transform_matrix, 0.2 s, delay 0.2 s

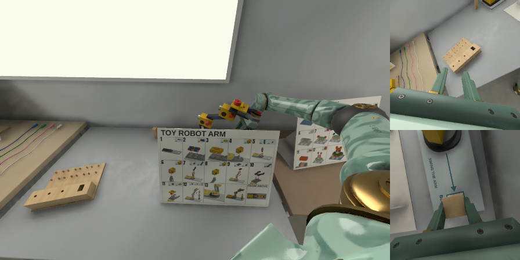R 518 -493 76, 18 32 -93, 87 -49 0, 38. L 513 422 286, 58 -41 -71, -82 -35 -46, 33. Base. Head -29 42. Camera 181 -41 562, 65 -37 -67, -49 -87 0
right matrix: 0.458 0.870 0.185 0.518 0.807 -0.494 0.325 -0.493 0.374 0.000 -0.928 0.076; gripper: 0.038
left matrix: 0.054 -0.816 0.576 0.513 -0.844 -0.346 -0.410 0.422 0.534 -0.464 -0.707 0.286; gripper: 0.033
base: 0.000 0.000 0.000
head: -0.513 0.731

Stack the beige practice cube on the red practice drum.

right matrix: 0.459 0.870 0.180 0.518 0.810 -0.493 0.318 -0.492 0.365 0.000 -0.931 0.074; gripper: 0.056
left matrix: 0.055 -0.816 0.576 0.513 -0.844 -0.346 -0.410 0.421 0.534 -0.463 -0.707 0.286
head: -0.512 0.732
